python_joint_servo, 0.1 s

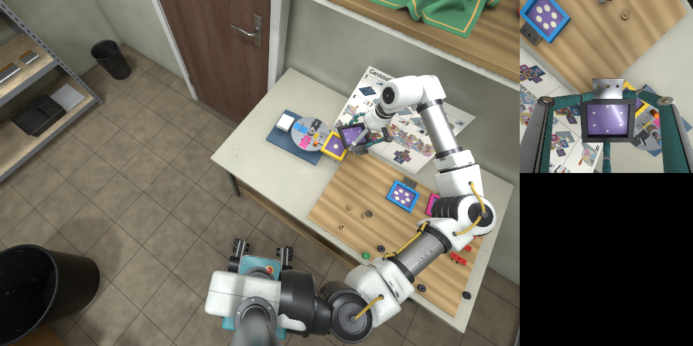R joints 104 51 -86 75 -89 101 124, 628 -317 156, 0 0 -100, 18 98 0, 97, tips 0 -33 199, 34 20 200, -79 47 199. Torso joints 262. Base. Camera 135 -2 960, 35 6 -93, 16 -99 -1
arm.servo_j([1.811, 0.897, -1.495, 1.308, -1.549, 1.754, 2.171])
arm.gripper.move(0.097)
arm.move_thumb(0.000, -0.033, 0.199)
arm.move_index(0.034, 0.020, 0.200)
arm.move_middle(-0.079, 0.047, 0.199)
torso.move(0.262)
base.move(0.000, 0.000, 0.000)

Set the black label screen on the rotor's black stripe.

arm.servo_j([1.830, 0.702, -1.492, 1.094, -1.564, 1.762, 2.597])
arm.gripper.move(0.082)
arm.move_thumb(0.000, -0.018, 0.196)
arm.move_index(0.017, 0.007, 0.196)
arm.move_middle(-0.060, 0.034, 0.204)
